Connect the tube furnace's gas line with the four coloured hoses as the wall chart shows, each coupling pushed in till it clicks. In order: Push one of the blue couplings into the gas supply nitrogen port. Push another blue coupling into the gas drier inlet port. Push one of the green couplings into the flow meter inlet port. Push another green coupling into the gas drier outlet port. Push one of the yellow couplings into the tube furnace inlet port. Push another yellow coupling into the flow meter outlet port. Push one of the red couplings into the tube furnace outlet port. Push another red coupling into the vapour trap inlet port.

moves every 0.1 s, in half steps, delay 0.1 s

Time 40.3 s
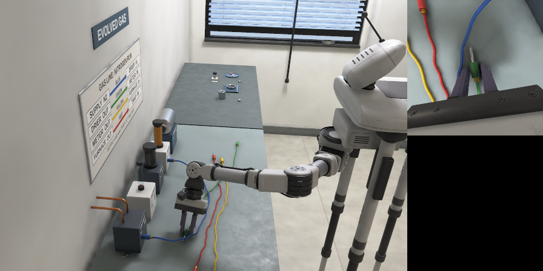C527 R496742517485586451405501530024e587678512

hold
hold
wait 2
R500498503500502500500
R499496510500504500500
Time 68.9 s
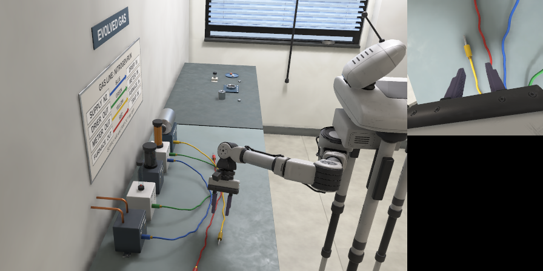C527 R527728526490588454403501523040e608667503

R504502483
hold
hold
hold
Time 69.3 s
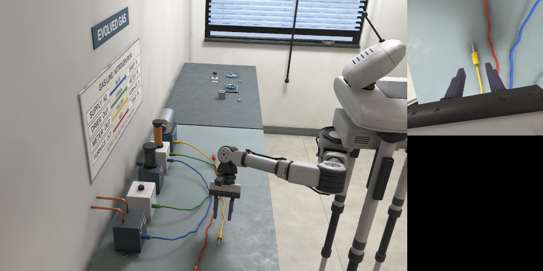C527 R528728521492588453402501517040e610668502

R498510496500500500495
R498522490500498500500
R496540480
R494552474500498500500e497522495
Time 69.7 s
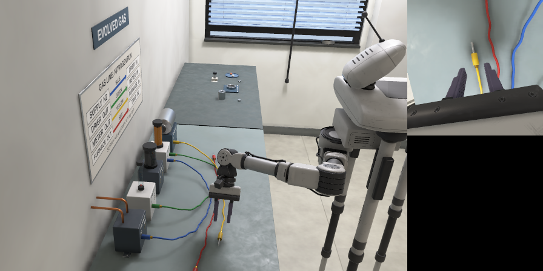C527 R528731520493588453401501517035e609669502

R494552474500498500500
R495542478
R499528486
R499514492
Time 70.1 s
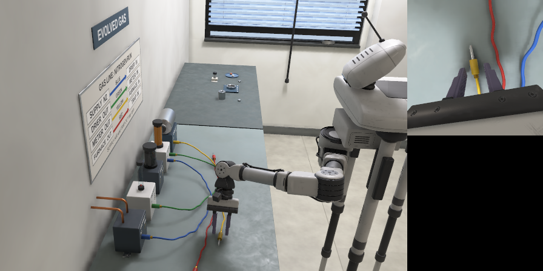C527 R527741515493588453401501516035e609674500

R500504497
hold
R500500500500500500464
hold
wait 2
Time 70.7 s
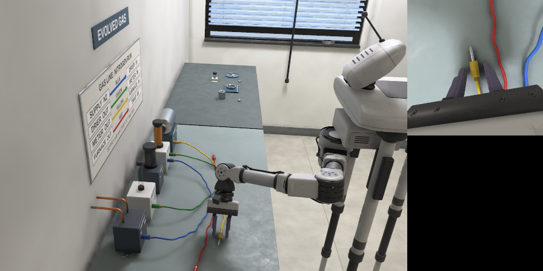C527 R527742514493588453401501516035e609675500

hold
hold
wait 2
R500492500
R499480502500504500500
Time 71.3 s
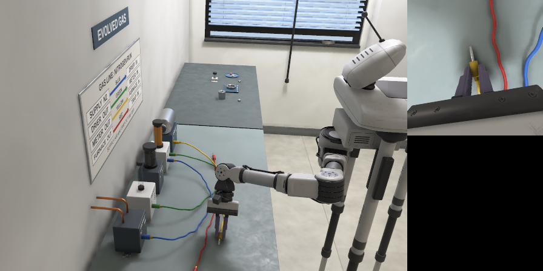C527 R527742514493588453401501516014e609675500

R495464503501512498500
R488452508501522498500e509472505
R473448516500532500500
R462450526500542500500
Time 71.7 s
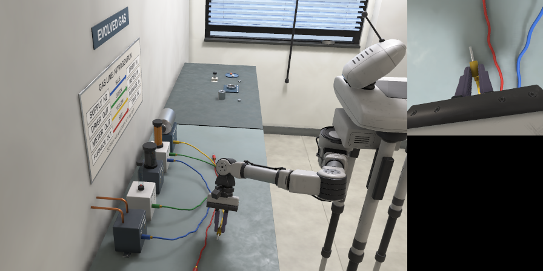C527 R526736515490588454403501524014e611672500

R454456532501550498500
R452460535501554498500e492490506
R449464538501556498500e493492505
R449468538501556498500e489500504
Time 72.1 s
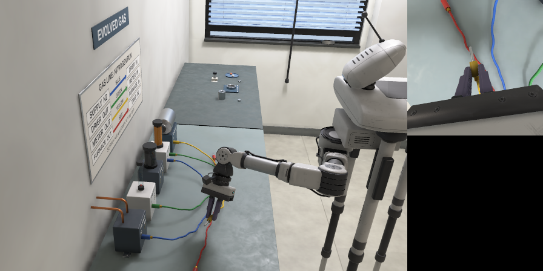C527 R517726521476589461417502555014e610669501

R448478540501556498500e485512503
R445488543501556498500e478516505
R444500544501556498500e475524505
R444506544500556500500e472528505
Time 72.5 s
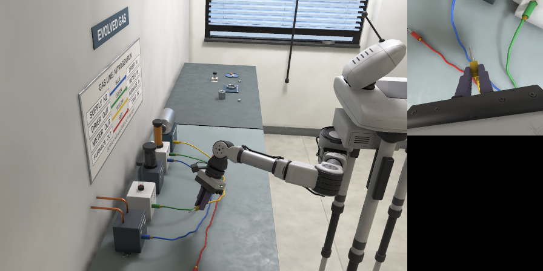C527 R506722530464590474445502584014e607670503

R445514545502554501500e468532507
R444518550503552500500e461532512
R446526554501546498500e457532516
R448532555500538500500e452530522
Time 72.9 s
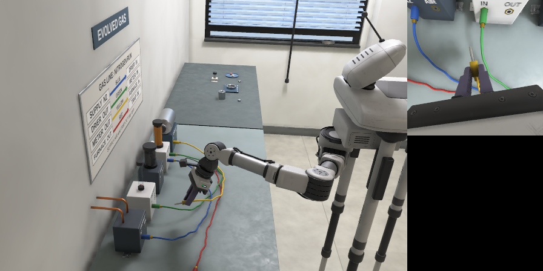C527 R494724539458590491482501598014e599676504

R454532548500530500500
R460524537500524500500
R472514523500516500500
R482506511500510500500
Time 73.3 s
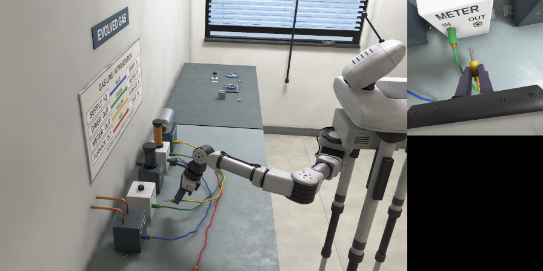C527 R484730549457590502505501600014e590682509

R492502503
hold
hold
hold
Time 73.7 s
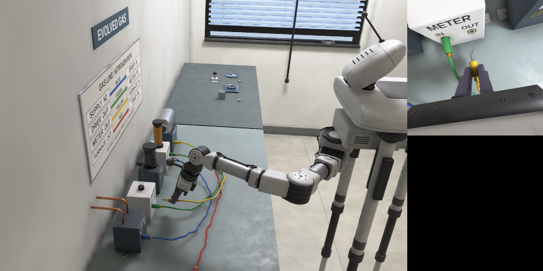C527 R482731551458590503510501600014e588683510

R497500503
R492500506
R485500511502500501500
R481498513500500503500
R480498512
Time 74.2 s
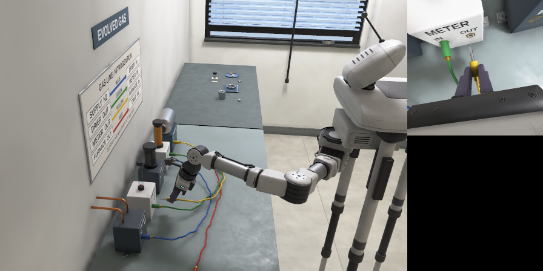C527 R479731552457590504510500600014e587684511

R478498507
R476500503e481498516
R473500503500500503500e481498516
R469500502e480502517
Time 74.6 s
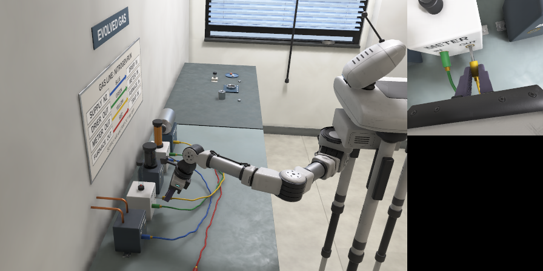C527 R475731554457590504510501600014e583684514

R466502503500500503500e479504519
R465500504
R466502503500500503500
R466500503
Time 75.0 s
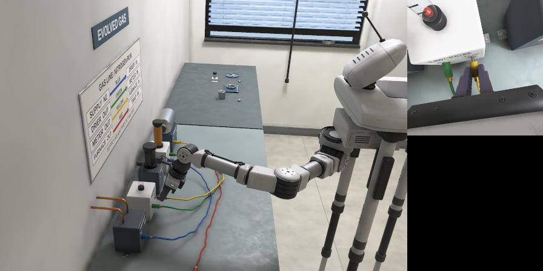C527 R469731554456590504510501600014e579684518

R475500502
R480500502
hold
hold
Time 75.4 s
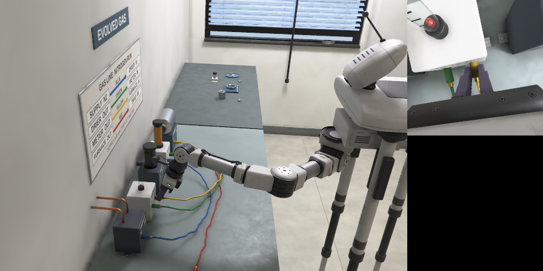C527 R467731555457590504510500600014e576685520

R492500501500500503500
R500500500500500500520
hold
R500500500
hold
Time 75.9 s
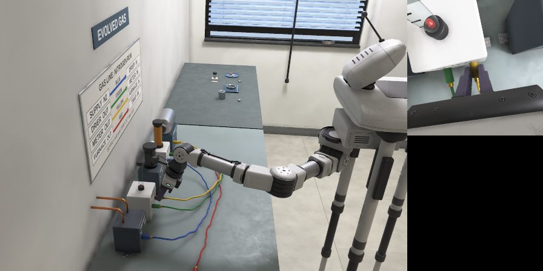C527 R467731555458591504510501600014e576684520

hold
hold
R503498500500500500506
R504492501500502500500
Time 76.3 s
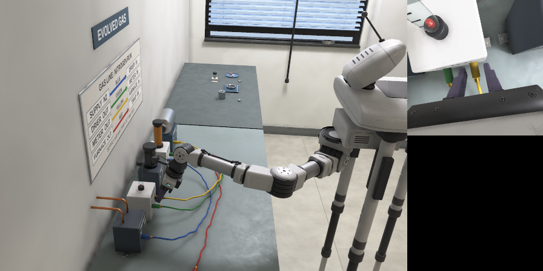C527 R467731555457590504510501600034e576685520

R510484501500504500500
R525472505500510500500
R542464512502518501500e531482474
R562462529502528501500e539482467
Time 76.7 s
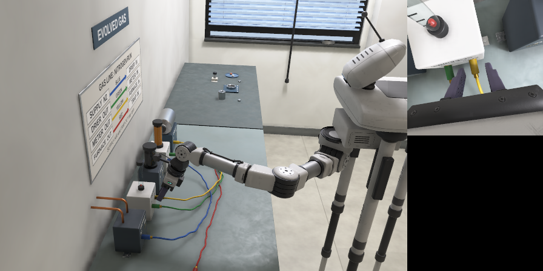C527 R470728555457590505513500599040e578683519

R577470548500538500500e544492464
R581480572500546500500e536502470
R578494590502548501500e521510481
R568504608503550500500e500516497
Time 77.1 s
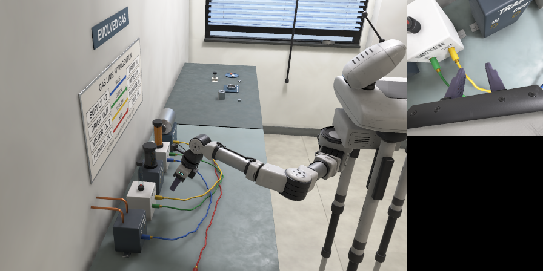C527 R484721564459590516538500593040e587681512

R560510620503552500500e485520508
R556512625503552500500e476520516
R556514625503550500500e471518522
R558512623503550500500e464516530
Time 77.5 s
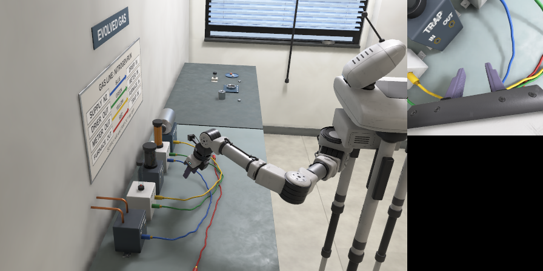C527 R498723588467589531568499573040e585685512

R556512622502550501500
R556510622502550501500
R556510619502550501500e451516551
R554512615502550501500e453516552
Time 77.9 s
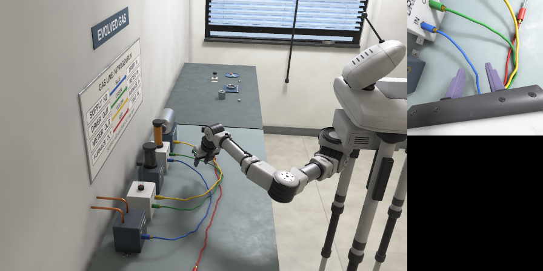C527 R510725614480589542590499544040e577689520

R552512608502550501500e452514559
R547510596503546500500e459516554
R540512576501538498500e467514548
R527506552502526501500
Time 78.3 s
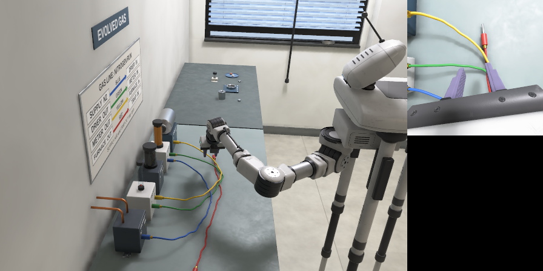C527 R521727636496588547600499510040e567692531

R517504533502516501500
R507500516500508500500
hold
hold
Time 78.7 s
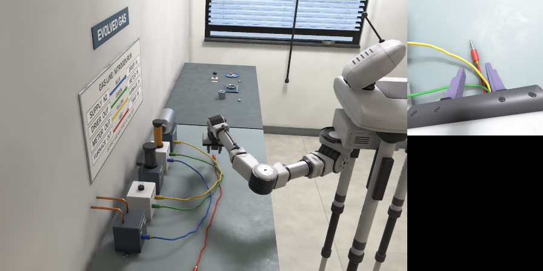C527 R525728644502588548600500496040e563693537

hold
R501502508500498500482
R500504521500496500500
R502506538500492500500
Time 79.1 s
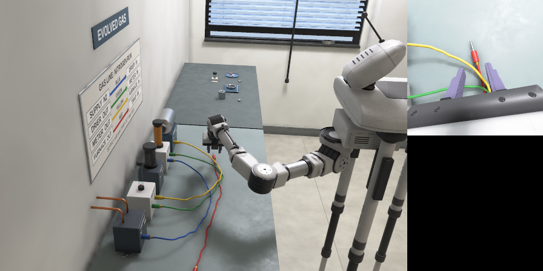C527 R525729646502588547600499497040e563693538

R502510549502490501500
R504522545502492501500
R501534533500494500500e490504521
R498542514
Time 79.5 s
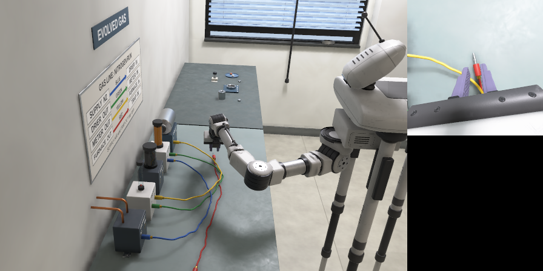C527 R525732655499588548600500502022e560693543

R500542503
R501538493
R501530490
R499520492
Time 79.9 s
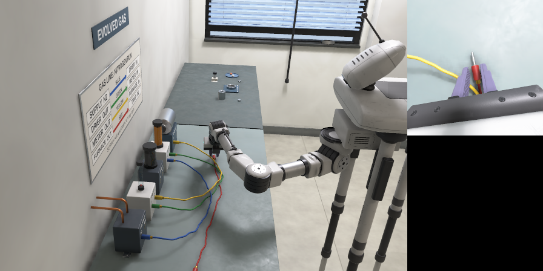C527 R525740655499588548600500503022e560697544

R500512494
hold
hold
R501500498500500500478
hold
